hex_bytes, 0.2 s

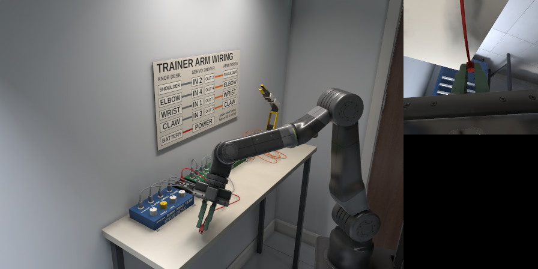R 0 579 805, -31 82 -48, 94 20 -27, 11. Base. Camera 1463, 0 34 94, 100 1 0

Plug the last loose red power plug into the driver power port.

8FB8916A98098E667CFFF800800800
